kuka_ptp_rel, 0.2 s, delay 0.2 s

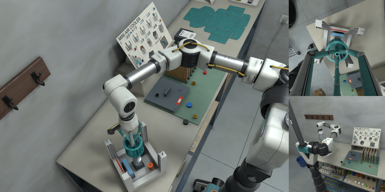R joints 94 2 -89 70 -87 92 -60, 512 159 278, 0 0 -100, 62 -78 0, 12, tips 0 -12 198, 11 7 199, -10 6 199. Torso joints 492. Base. Camera 160 542 1217, 36 -52 -78, -87 -49 -7

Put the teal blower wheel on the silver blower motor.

PTP_REL {A1 0.20, A2 -0.12, A3 -0.66, A4 1.28, A5 -1.20, A6 -0.47, A7 1.33}
GRIP(0.0)
